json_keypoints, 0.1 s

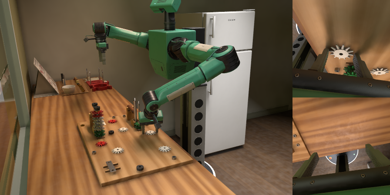R 493 -86 310, 0 0 -100, 0 -100 0, 110. L 379 482 34, -10 -45 -89, 98 -19 -1, 58. Base. Camera 768 1620 580, -30 -91 -30, -94 33 -4
{"right": {"points": [493.6, -86.1, 430.0, 493.3, -21.3, 309.9, 493.3, -151.3, 310.1]}, "left": {"points": [390.8, 536.1, 140.6, 416.8, 474.8, 33.5, 340.6, 489.7, 34.6]}, "base": [0.0, 0.0, 0.000]}

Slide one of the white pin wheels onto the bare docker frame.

{"right": {"points": [493.7, -86.0, 430.0, 493.4, -21.3, 309.9, 493.4, -151.3, 310.2]}, "left": {"points": [391.1, 536.2, 140.2, 410.6, 475.9, 33.3, 347.1, 488.4, 34.3]}}
